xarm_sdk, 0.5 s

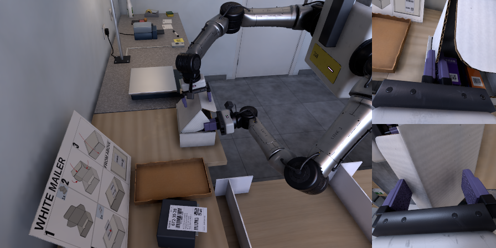R 563 9 180, -22 -2 -98, 97 7 -22, 93. L 524 90 108, 98 9 -17, 9 -100 1, 2. Camera 615 823 741, 0 -76 -65, -100 1 0
right.set_servo_cartesian([562.8, 8.6, 179.8, -167.2, 0.1, 94.1])
right.set_gripper_position(840)
left.set_servo_cartesian([524.4, 90.0, 108.2, 178.1, -80.2, 7.0])
left.set_gripper_position(20)

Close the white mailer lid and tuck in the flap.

right.set_servo_cartesian([574.1, 9.6, 153.4, -158.0, 0.1, 93.8])
right.set_gripper_position(696)
left.set_servo_cartesian([524.0, 89.6, 108.3, 178.5, -80.1, 6.6])
left.set_gripper_position(147)
